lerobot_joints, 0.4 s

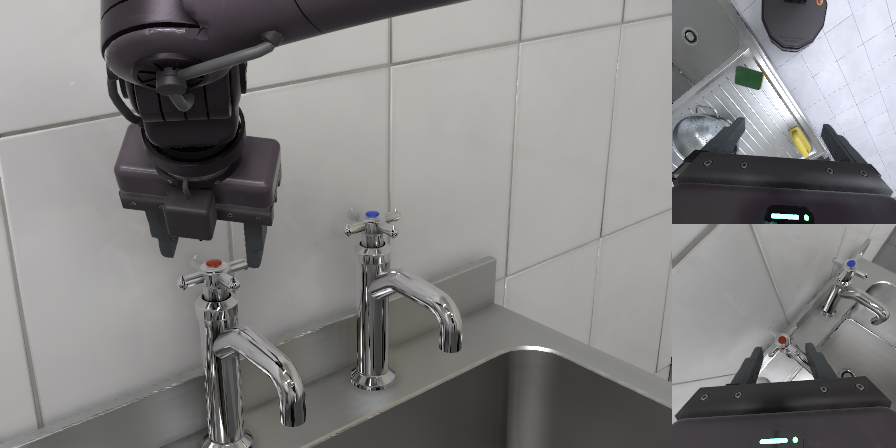R joints -47 139 6 57 -62 18 12, 534 -697 1114, 5 -57 -82, -99 8 -12, 60. L joints 153 -11 -144 78 -26 73 -168, 511 -37 1217, 0 0 -100, 0 100 0, 110. Torso joints 754. Camera 428 -48 1385, 1 -93 -36, -100 0 -2
{"right_j1.pos": -46.6, "right_j2.pos": 139.1, "right_j3.pos": 6.3, "right_j4.pos": 56.6, "right_j5.pos": -62.1, "right_j6.pos": 18.4, "right_j7.pos": 12.0, "right_grip.pos": 55, "left_j1.pos": 153.1, "left_j2.pos": -11.0, "left_j3.pos": -143.6, "left_j4.pos": 77.7, "left_j5.pos": -26.1, "left_j6.pos": 72.5, "left_j7.pos": -168.0, "left_grip.pos": 100, "t1.pos": 753.6}

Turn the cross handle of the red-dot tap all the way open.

{"right_j1.pos": -47.2, "right_j2.pos": 139.0, "right_j3.pos": 6.3, "right_j4.pos": 56.2, "right_j5.pos": -61.7, "right_j6.pos": 18.4, "right_j7.pos": 12.0, "right_grip.pos": 55, "left_j1.pos": 153.1, "left_j2.pos": -11.0, "left_j3.pos": -143.6, "left_j4.pos": 77.7, "left_j5.pos": -26.1, "left_j6.pos": 72.5, "left_j7.pos": -168.0, "left_grip.pos": 100, "t1.pos": 753.5}
